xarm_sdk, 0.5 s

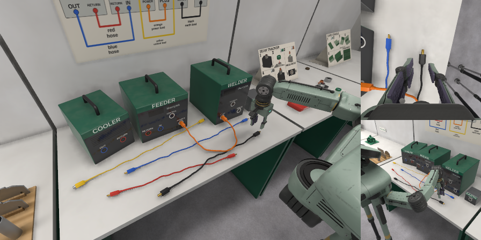R 610 -250 941, 4 -22 -97, -99 -16 0, 36. Base. Camera 176 449 1552, 68 -37 -63, -48 -88 0
arm.set_servo_cartesian([609.9, -249.9, 941.2, -179.9, -12.9, -80.8])
arm.set_gripper_position(256)
base.move(0.0, 0.0, 0.0)

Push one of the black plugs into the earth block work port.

arm.set_servo_cartesian([604.9, -253.2, 916.7, -179.8, -12.9, -84.0])
